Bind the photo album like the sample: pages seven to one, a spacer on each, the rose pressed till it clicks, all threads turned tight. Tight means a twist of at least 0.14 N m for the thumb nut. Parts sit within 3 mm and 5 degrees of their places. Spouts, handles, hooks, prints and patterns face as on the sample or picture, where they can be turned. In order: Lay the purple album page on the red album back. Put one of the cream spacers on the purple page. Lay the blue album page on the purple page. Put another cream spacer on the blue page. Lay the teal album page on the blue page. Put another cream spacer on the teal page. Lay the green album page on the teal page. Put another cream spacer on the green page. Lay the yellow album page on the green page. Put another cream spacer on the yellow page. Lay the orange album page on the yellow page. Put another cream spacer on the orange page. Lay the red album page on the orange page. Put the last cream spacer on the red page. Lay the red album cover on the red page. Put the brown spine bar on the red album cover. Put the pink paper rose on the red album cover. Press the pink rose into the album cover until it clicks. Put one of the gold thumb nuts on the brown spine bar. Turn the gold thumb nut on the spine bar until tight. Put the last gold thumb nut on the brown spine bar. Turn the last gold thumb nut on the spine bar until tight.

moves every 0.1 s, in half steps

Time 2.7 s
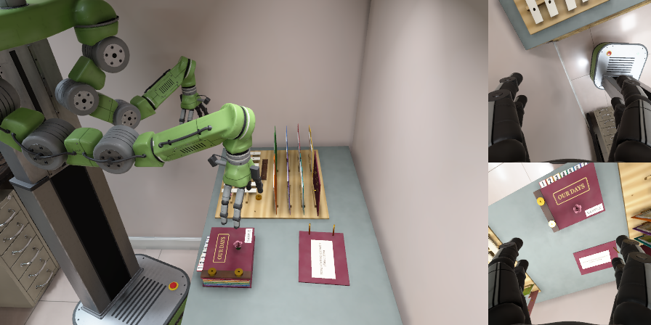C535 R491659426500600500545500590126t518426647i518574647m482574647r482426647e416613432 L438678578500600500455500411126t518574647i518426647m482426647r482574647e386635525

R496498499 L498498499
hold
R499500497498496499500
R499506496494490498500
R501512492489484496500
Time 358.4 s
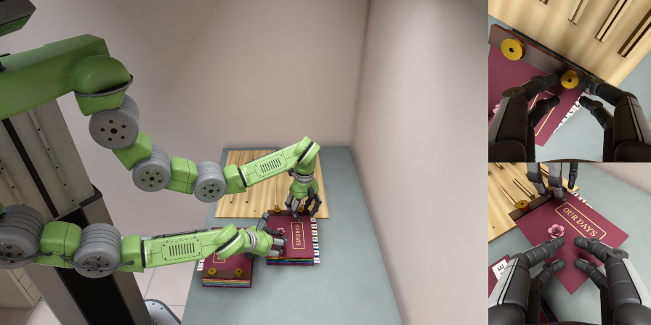C535 R514710438555564554571500429012t518486646i518514647m482514646r482487646e407653386 L540712470500600500587500549030t519523647i518477647m482478647r482523647e465658453

L511498510500392500500
L508498513500392500500
Rm500503501 L505498515500392500500
L503496516500392500500
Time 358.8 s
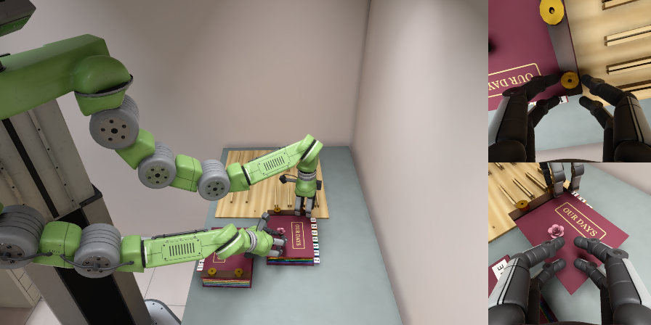C535 R514710438555564554571500429012t518486646i518514647m482514646r482487646e407653386 L542712473500600500524500597030t519523647i518477647m482478647r482523647e468658454

L500496517500392500500
Rr500496501 L496498516501392498500
L492500516500392500500
Rm500504501 L488498515500392500500
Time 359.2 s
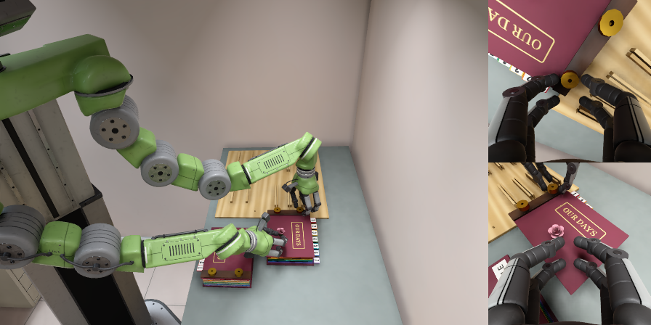C535 R514710438555564554571500429012t518486646i518514647m482514646r482486646e406653386 L542712477500600500445500583030t519523647i518477647m482478647r482523647e468659456

L487496512500394500500
Rr500496502 L484500509500394500500
L483498507500392500500
L482498504500392500500
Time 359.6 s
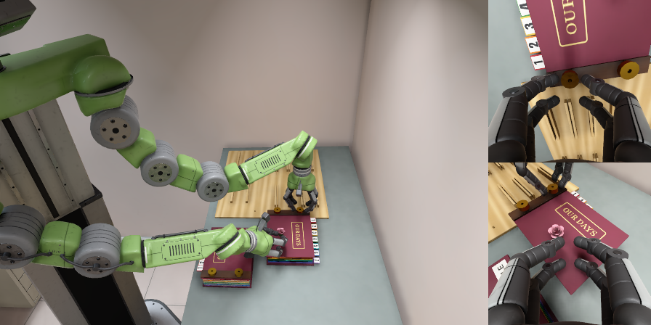C535 R514710438555564554571500429012t518486646i518514647m482515647r482486647e406653386 L539712479500600500401500517030t519523647i518477647m482478647r482523647e466661456

L483498500500394500500
L482498498500396500500
Rm500502501 L482498496500408500500
L489498496500444500500
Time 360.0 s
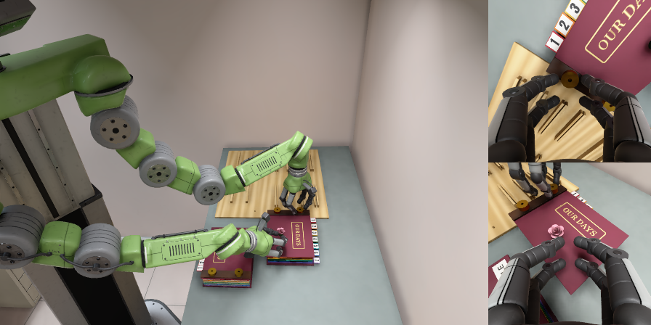C535 R514710438555564554571500429012t518486646i518514647m482515647r482486647e407653386 L535712478500600500414500448030t519523647i518477647m482478647r482523647e463664456

L496498499500480500500
Rm500501501
hold
Rr500496501 L498498499500500500500t500497500i500503500m500503500r500497500
L496498499500492500500t500495500i500505500m500505500r500495500
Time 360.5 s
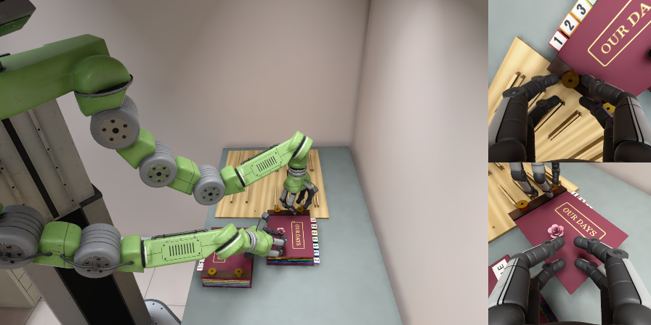C535 R514710438555564554571500429012t518486646i518514647m482515647r482486647e406653386 L536711478500600500417500445029t519523647i518477647m482478647r482523647e463664456

L494498498500484500500t500495500i500505500m500505500r500495500
L494500498500486500500t500495500i500505500m500505500r500495500
Lt500497499i500504499m500504499r500496499
L497498501t500491496i500513495m500512495r500488495
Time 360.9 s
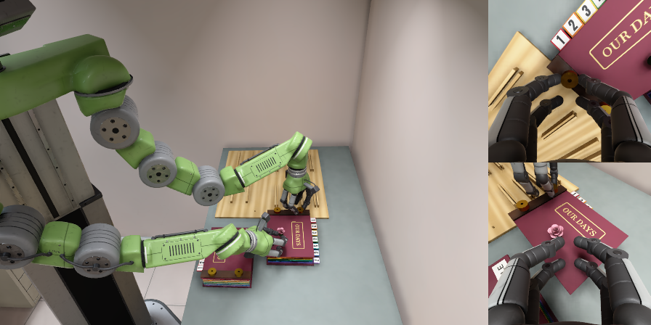C535 R514710438555564554571500429012t518486646i518514647m482514647r482485647e406653386 L535712478500600500422500438020t519518647i518481647m482484647r482517647e463664455

Rm500501500 L499498502500506500500t500486494i500521491m500519491r500481491
L503498503500528500500t500487495i500520492m500516493r500484493
L505498504500556500500t500487495
Rr500497501 L509498505500582500500i500517493m500506498r500494498
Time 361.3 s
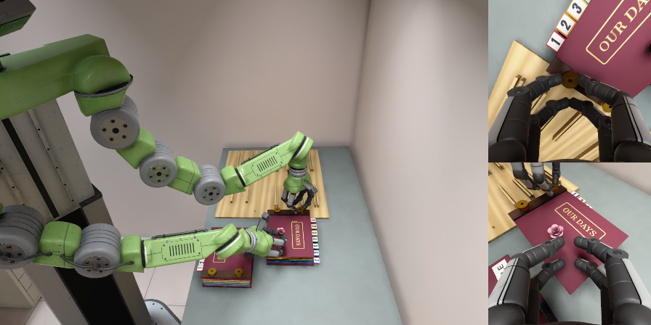C535 R514710438555564554571500429012t518486646i518514647m482514647r482485647e407653386 L536712478500600500410500456017t519517646i518483646m482494642r482506642e463664456

L513498505500600500500t500488496i500516494m500505499r500495499
L515498501500608500500t500489496i500515494m500504499r500496499
L514498497498610499500t500490497i500514495m500503499r500497499
L513498494498610499500t500491497i500513496m500502499r500498499
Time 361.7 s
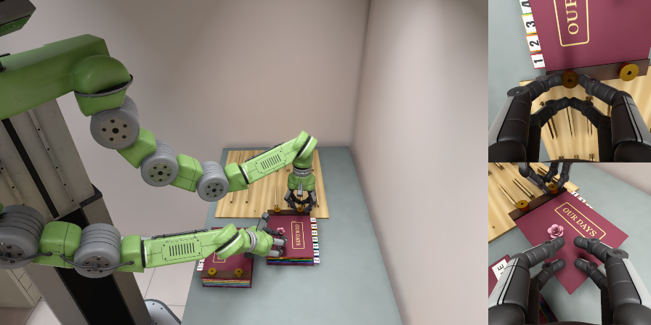C535 R514710438555564554571500429012t518486646i518514647m482514647r482485647e407653386 L539712479500600500406500534017t519517646i518483646m482494643r482507643e466661456

L512498490501610498500t500492498i500511497m500501500r500499500
Rr500498501 L508498488501608498500t500493497i500510496m500499500r500501500
Rm500500501 L507498486500608500500t499494498i500509497m500498501r500502501
L504498482500610500500t499495498i500507498m500497501r500503501
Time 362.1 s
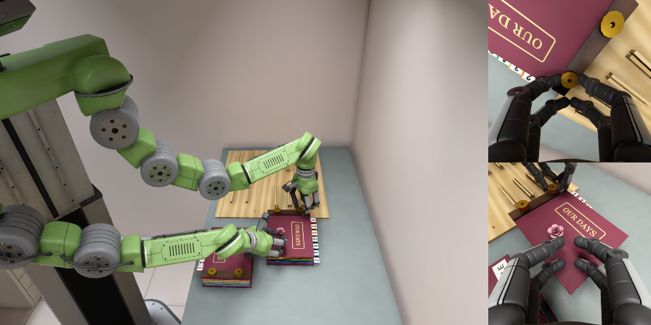C535 R514710438555564554571500429012t518486646i518514647m482514647r482485647e407653386 L542712476500600500461500592018t519517647i518482646m482493643r482508643e468659455

L500498483500610500500m500497501r500503501
L497498484500610500500t500495498
L493498483500610500500m500499500r500501500
L491498484500610500500t500494498i500509497m500501500r500499500
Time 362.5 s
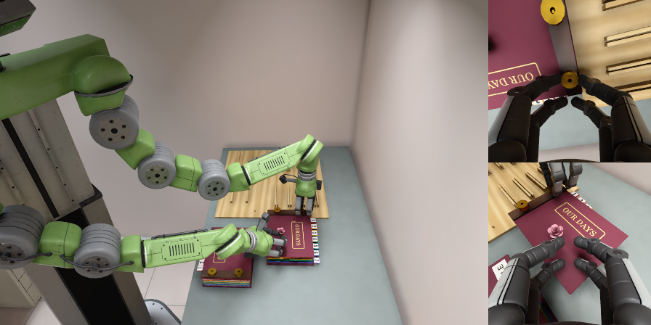C535 R514710438555564554571500429012t518486646i518514647m482514647r482485647e406653386 L542712472500600500542500591019t518517647i518482647m482490644r482510644e467658454

Rm500501500 L486498486500610500500t500492497i500510496m500503499r500497499
Rr500499501 L484498490500610500500i500511496m500504499r500496499
L484498492500608500500
L481498495500610500500m500501499r500499499
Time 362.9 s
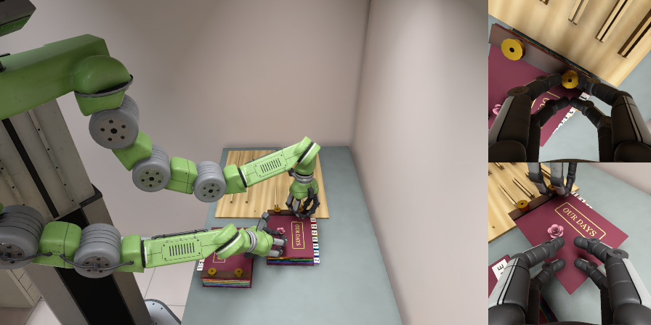C535 R514710438555564554571500429012t518486646i518514647m482514647r482486647e406653386 L539712470500600500595500530018t519517646i518483646m482493644r482508643e464658452

L481498500500610500500t500493498i500509497
L480498503500610500500m500499500r500501500
L481498506500610500500
L484498509500610500500
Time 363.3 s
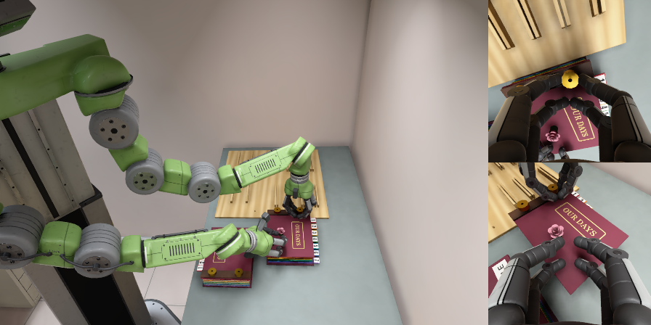C535 R514710438555564554571500429012t518486646i518514647m482515647r482486647e407653386 L536712470500600500586500449018t519517647i518483646m482492643r482508643e461658452

L485498512500610500500
Rm500499500 L488498515500610500500
L492498516500608500500
L495498515500604500500t500494498i500508498m500499501r500501501
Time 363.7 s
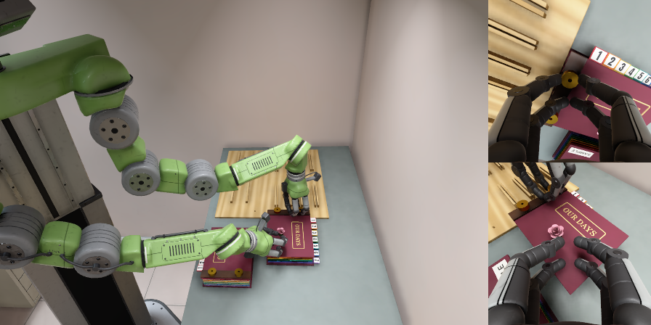C535 R514710438555564554571500429012t518486646i518514647m482514647r482486647e407653386 L533712473500600500521500402018t519517647i518483646m482492643r482508643e459656453

L497498514500594500500
L499498510500558500500
Li500507497m500499500r500501500
Rr500499500 L498498499500504500500t499495498m500498500r500502500
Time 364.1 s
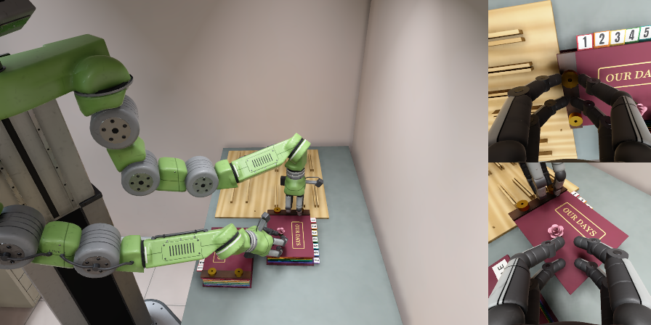C535 R514710438555564554571500429012t518486646i518514647m482514647r482486647e407653386 L533712475500600500476500403018t519517647i518482647m482491644r482509644e459654454

L498498499i500506498
Rm500499499
Lt500496499m500501500r500499500
Lt500499500i500502500m500501500r500499500
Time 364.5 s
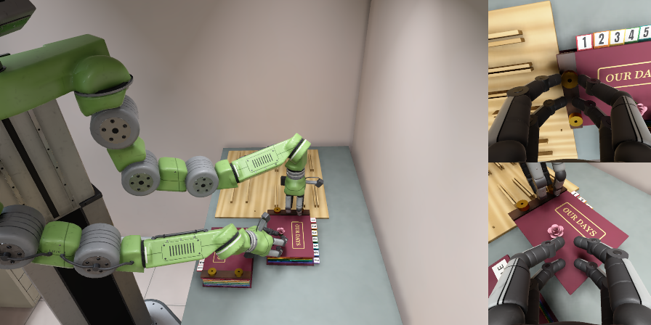C535 R514710438555564554571500429012t518486646i518514647m482513646r482486646e407653386 L533712475500600500476500403019t518518647i518482647m482490644r482510644e459654454

Lt500501500i500499500m500501500r500499500
Lt500501500m500498500r500502500
Rm500501501 Lt500502500i500498500m500497500r500503500
Rr500499501 Lt500502500i500497500m500496500r500504500
Lt500504500i500495500m500492501r500507501
Li500497500m500491502r500508502
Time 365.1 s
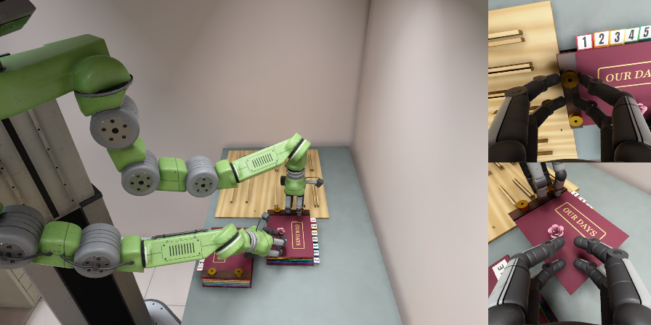C535 R514710438555564554571500429012t518486646i518514647m482513646r482486646e407653386 L533712475500600500476500403026t518521647i518479647m482486644r482514644e459654454

Lm500492502r500508502
Lm500494502
Rr500499501 L498498499500494500500m500497501
L497498497500472500500r500502501
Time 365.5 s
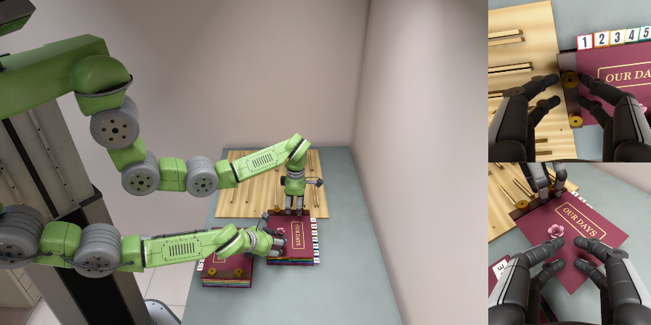C535 R514710438555564554571500429012t518486646i518514647m482513646r482486646e407653386 L533712475500600500478500403030t518523647i518477647m482478647r482521646e459654454

L496498492500446500500m500499500
L498500487500420500500r500501500
L502500484500402500500
Rm500502500 L504498484500394500500
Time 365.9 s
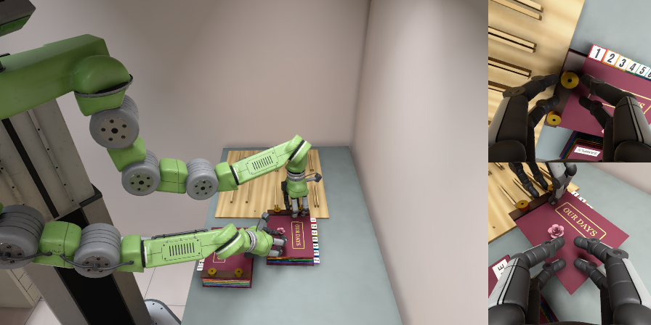C535 R514710438555564554571500429012t518486646i518514647m482514647r482486647e407653386 L534712473500600500533500406030t518523647i518477647m482477647r482522647e459656453

L507498488500392500500
L510498489500392500500
Rm500501501r500498501 L512498490500392500500
L513498494500392500500
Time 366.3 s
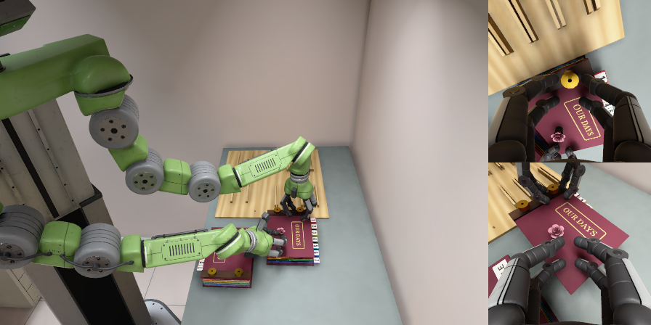C535 R514710438555564554571500429012t518486646i518514647m482515646r482486647e407653386 L536712470500600500592500460030t518523647i518477647m482477647r482523646e461658452

L513498498500392500500
L515498501500392500500
L514498503500392500500
L512498507500392500500
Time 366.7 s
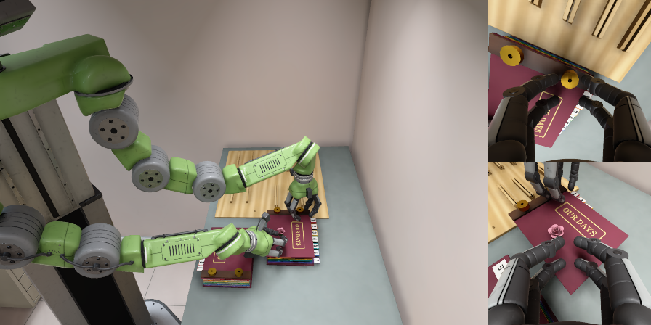C535 R514710438555564554571500429012t518486646i518514647m482514647r482486647e407653386 L540712470500600500592500540030t518523647i518477647m482477647r482523646e465658453

L511498510501392498500
L510498514501392498500
L505498515500392500500
L503498516500392500500
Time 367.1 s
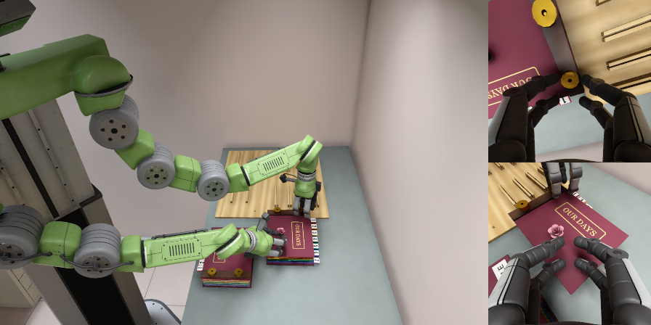C535 R514710438555564554571500429012t518486646i518514647m482514647r482486647e406653386 L542712473500600500534500594030t518523647i518477647m482477647r482523646e467658454

Rm500501500 L500498517500392500500
Rm500501500 L496498518500392500500
Rm500499500r500498500 L492498516500392500500
Rm500499500 L489496513500392500500
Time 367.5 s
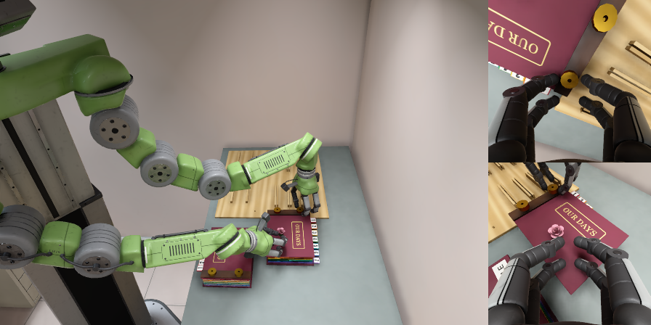C535 R514710438555564554571500429012t518486646i518514647m482515647r482486647e406653386 L542712477500600500454500589030t518523647i518477647m482477647r482523646e468659456

L487498512500394500500
Rr500498501 L484498509500392500500
L483498507500392500500
Rm500501500 L482498504500392500500
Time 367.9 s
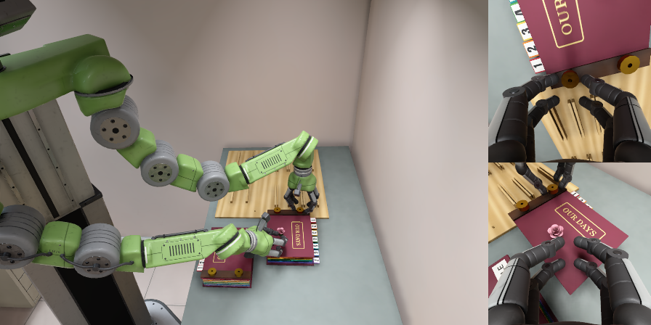C535 R514710438555564554571500429012t518486646i518514647m482514647r482485647e406653386 L539712479500600500404500527030t518523647i518477647m482477647r482523646e466661456

L480498501501394498500
L482498498501398498500
L483500494500408500500
L491498497500444500500
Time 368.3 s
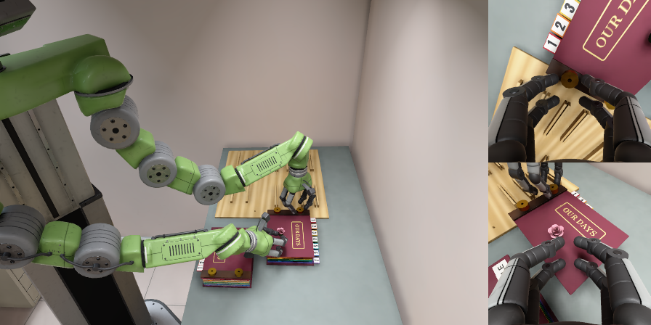C535 R514710438555564554571500429012t518486646i518514647m482514646r482486646e407653386 L536712478500600500412500453030t518523647i518477647m482477647r482523646e463664455

L496498499500480500500
Rm500500501
hold
Lt500496500i500503500m500503500r500498500
Lt500494500i500506500m500505500r500495500
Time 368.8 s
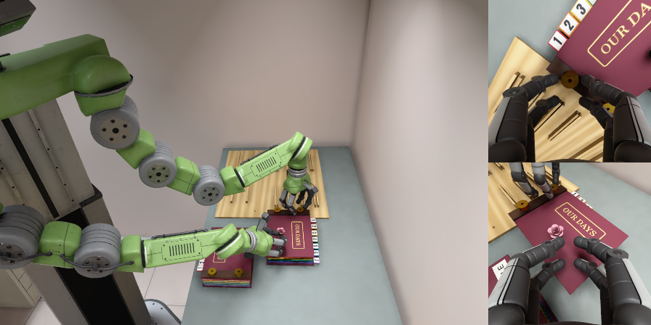C535 R514710438555564554571500429012t518486646i518514647m482514647r482485647e407653386 L535712478500600500416500445029t518522647i518477647m482478647r482522646e463664455

Rr500499501 Lt500494500m500505500
Lt500496500i500506500m500505500r500496500
Rm500501500 Lt500496499i500504499m500504499r500497499
Lt500490496i500513495m500512495r500489496
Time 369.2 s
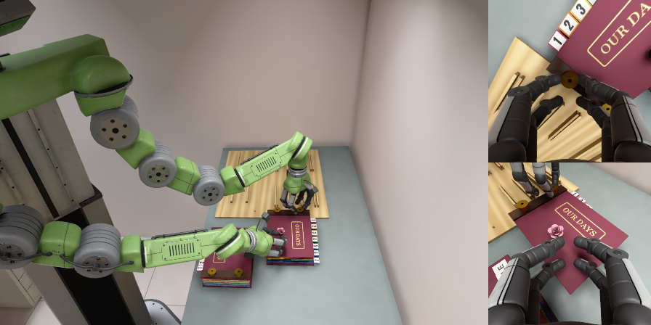C535 R514710438555564554571500429012t518486646i518514647m482514647r482486647e406653386 L535712478500600500416500445020t518518647i518482647m482483647r482518646e463664455

Rr500499500 L497498501500506500500t500485494i500520491m500518492r500483493
L501498503500528500500t500488495i500517493m500512495r500487495
L505498504500554500500i500516494m500506498r500494498
L509498503500580500500t500490496i500514495m500501500r500499500
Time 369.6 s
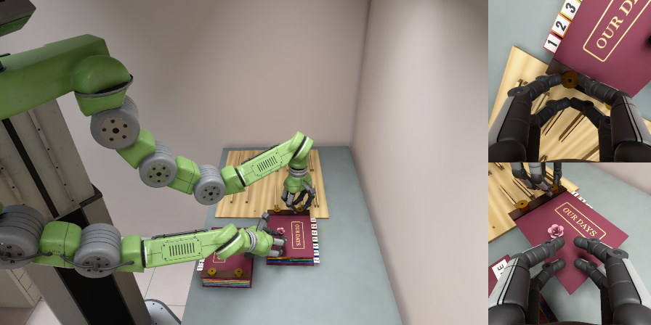C535 R514710438555564554571500429012t518486646i518514647m482514647r482486646e407653386 L536712478500600500407500464017t518516647i518483647m482494642r482507642e463663456

L514498503500598500500t500491497i500512496m500499501r500500501
L515498499500606500500t500492497i500510496m500498501r500502501
L514498497500608500500t500493498i500509497m500497501r500502501
L513498492500608500500t500494498i500508498m500497502r500503501
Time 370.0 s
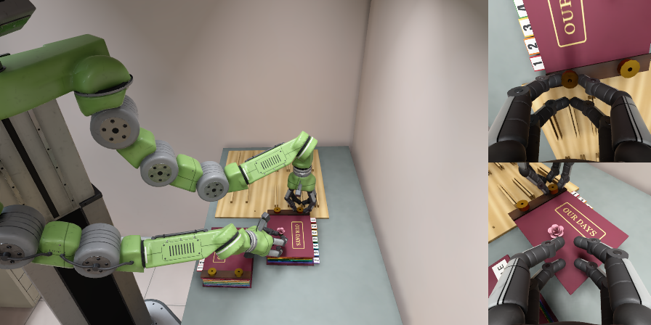C535 R514710438555564554571500429012t518486646i518514647m482514647r482486646e407653386 L540712478500600500408500540018t519517647i518482647m482493643r482509644e466661456

L512498490500610500500i500507498m500497501r500503501
L509498486500608500500m500497501r500503501
L505498485500608500500t500495498
L502498484500608500500
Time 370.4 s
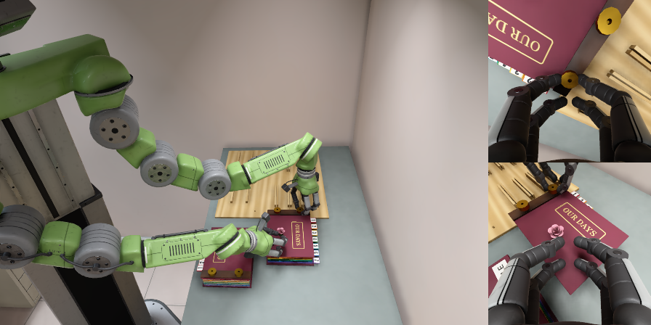C535 R514710438555564554571500429012t518486646i518514647m482514647r482486646e406653386 L542712476500600500467499594019t519517647i518482647m482489644r482512645e468658455

L500498483498608499500t500494498
L495498483500608500500t500493498i500509498m500501500r500499500
L491498484500606500500t500492497i500510497m500503499r500498499
L488498485500606500500
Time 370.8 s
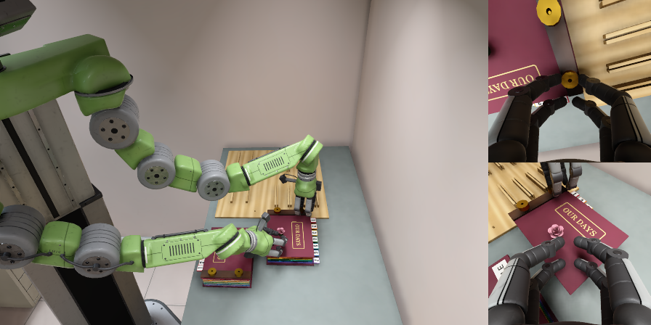C535 R514710438555564554571500429012t518486646i518514647m482514646r482486646e406653386 L542712472500600500546500589018t519517647i518483647m482490644r482511645e467658454

L486498486500608500500i500509497m500501500
Rr500500501 L484498490500608500500t499493498i501508497m500499500r500501500
L481498493500608500500
L481498495500608500500t499494498i501507498
